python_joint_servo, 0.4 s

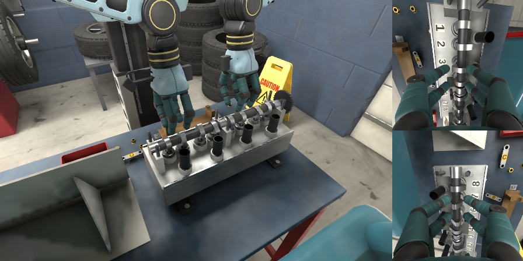R joints 100 27 -115 112 -102 66 87, 438 -62 193, 20 0 -98, -98 0 -20, 21, tips 19 -19 130, 19 18 130, -19 18 130, -19 -18 130. L joints 94 41 -109 117 -106 72 81, 433 120 192, 18 0 -98, 98 1 18, 28, tips 19 22 131, 19 -22 131, -19 -22 131, -19 22 131. Torso joints 803. Base. Camera 796 -202 509, -66 35 -66, 48 88 0
right.servo_j([1.750, 0.475, -2.011, 1.952, -1.772, 1.160, 1.525])
right.gripper.move(0.021)
right.move_thumb(0.019, -0.019, 0.130)
right.move_index(0.019, 0.018, 0.130)
right.move_middle(-0.019, 0.018, 0.130)
right.move_ring(-0.019, -0.018, 0.130)
left.servo_j([1.640, 0.716, -1.906, 2.050, -1.850, 1.253, 1.408])
left.gripper.move(0.028)
left.move_thumb(0.019, 0.022, 0.131)
left.move_index(0.019, -0.022, 0.131)
left.move_middle(-0.019, -0.022, 0.131)
left.move_ring(-0.019, 0.022, 0.131)
torso.move(0.803)
base.move(0.000, 0.000, 0.000)

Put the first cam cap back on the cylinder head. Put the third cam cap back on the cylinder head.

right.servo_j([1.803, 0.762, -2.111, 2.273, -1.784, 1.168, 1.526])
right.gripper.move(0.026)
right.move_thumb(0.019, -0.021, 0.131)
right.move_index(0.019, 0.021, 0.131)
right.move_middle(-0.019, 0.021, 0.131)
right.move_ring(-0.019, -0.021, 0.131)
left.servo_j([1.532, 0.698, -1.954, 2.117, -1.733, 1.241, 1.566])
left.gripper.move(0.025)
left.move_thumb(0.019, 0.021, 0.131)
left.move_index(0.019, -0.021, 0.131)
left.move_middle(-0.019, -0.021, 0.131)
left.move_ring(-0.019, 0.021, 0.131)
torso.move(0.804)
